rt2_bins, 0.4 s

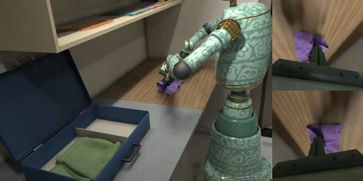R 452 -110 85, 42 24 -87, -90 -1 -44, 1. L 457 111 89, 42 -38 -83, 89 1 45, 2. Base. Camera -104 1672 748, 41 -82 -39, -91 -41 -9

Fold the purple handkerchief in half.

0 105 127 109 129 110 127 255 109 127 109 129 112 128 255 128 128 128
